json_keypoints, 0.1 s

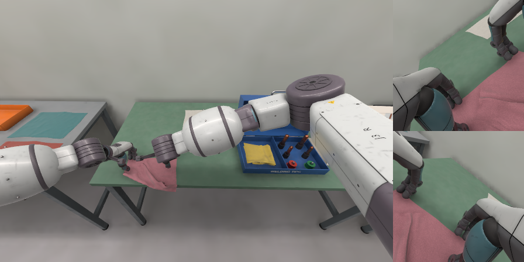R 629 140 34, 0 -1 -100, 99 15 0, 42, tips 22 27 153, 30 89 155, 6 89 154. L 622 332 20, 0 0 -100, -100 10 0, 42, tips 22 -27 153, 30 -89 154, 6 -89 154. Base. Head 0 44. Camera 197 0 647, 72 0 -69, 0 -100 0
{"right": {"points": [629.4, 140.8, 153.8, 598.6, 135.3, 33.9, 659.9, 144.5, 33.7], "thumb": [21.6, 26.5, 153.0], "index": [30.1, 89.1, 154.7], "middle": [5.6, 88.8, 154.4]}, "left": {"points": [622.2, 331.9, 140.3, 591.0, 334.9, 20.3, 653.0, 328.9, 20.2], "thumb": [21.7, -26.6, 153.1], "index": [29.7, -89.3, 154.4], "middle": [5.8, -89.4, 154.3]}, "base": [0.0, 0.0, 0.000], "head": [0.000, 0.767]}

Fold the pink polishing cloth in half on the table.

{"right": {"points": [631.0, 140.5, 148.5, 600.2, 135.5, 28.5, 661.4, 144.8, 28.4], "thumb": [21.6, 26.4, 153.0], "index": [30.1, 88.8, 154.6], "middle": [5.6, 89.0, 154.4]}, "left": {"points": [622.8, 332.2, 137.3, 590.3, 335.6, 17.6, 653.4, 329.5, 17.1], "thumb": [22.0, -26.2, 153.2], "index": [29.7, -90.7, 155.0], "middle": [5.8, -88.9, 154.3]}, "base": [0.0, 0.1, 0.000]}
